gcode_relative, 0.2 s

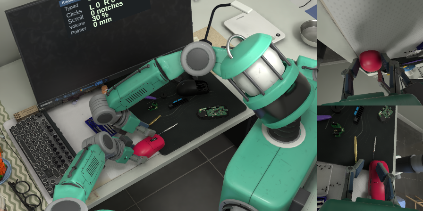R 487 -63 789, -42 -52 -75, -90 38 24, 33. L 470 28 772, -17 -61 -77, 96 -27 0, 54. Base. Camera -86 709 2050, 37 -53 -76, -83 -56 -1

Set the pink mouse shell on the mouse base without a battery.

T1 G91 G1 X-1.2 Y0.0 Z9.7 A-0.1 B-0.2 C0.0 S32.6
T2 G91 G1 X0.0 Y0.0 Z0.0 A0.0 B0.0 C0.0 S49.0
